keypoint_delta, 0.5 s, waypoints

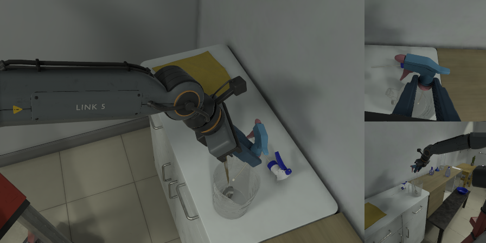R 159 610 391, 61 79 5, 16 -6 -98, 30. Camera 869, 0 78 62, 100 0 0

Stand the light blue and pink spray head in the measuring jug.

R496601498503499489499500507
